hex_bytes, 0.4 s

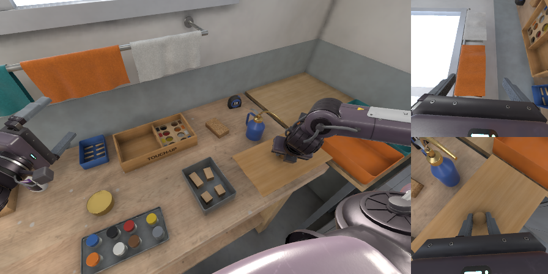R 285 530 414, 15 88 45, 95 0 -30, 29. L -371 313 349, 20 -3 98, -5 100 4, 110. Base. Head -27 47. Camera 642, 0 73 68, 100 0 0

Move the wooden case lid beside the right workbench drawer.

7C57F8883800800800FFD805800807800800800000800800800800800
